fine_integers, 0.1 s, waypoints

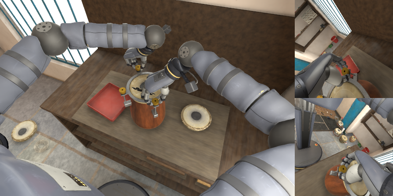R 469 -68 295, 1 0 -100, -50 87 -1, 19, tips 16 31 124, 23 65 124, 6 65 124, -10 43 56, -22 42 51. L 611 80 295, 0 0 -100, -24 -97 0, 19, tips 16 -30 124, 24 -62 125, 6 -64 125, -10 -43 56, -22 -41 51. Base. Camera 143 -209 789, 53 29 -80, 43 -90 -4
46861,-6791,29471,-8129,30270,-101,1948,1617,3063,12406,2300,6498,12432,572,6524,12435,-1038,4321,5598,-2177,4188,5059,61107,7990,29504,31138,-3824,-22,1878,1612,-2956,12407,2420,-6245,12521,647,-6422,12526,-1004,-4296,5579,-2180,-4146,5072,0,0,0

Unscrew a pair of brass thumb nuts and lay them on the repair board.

46671,-6457,29459,-15671,27198,-62,527,1559,4686,11916,2242,6132,12342,574,6012,12245,-973,4280,5581,-2104,4107,5121,60974,8187,29592,31115,4062,15,504,1647,-4508,11943,2265,-5445,12274,613,-5411,12154,-1016,-4323,5559,-2113,-4064,5126,72,0,5
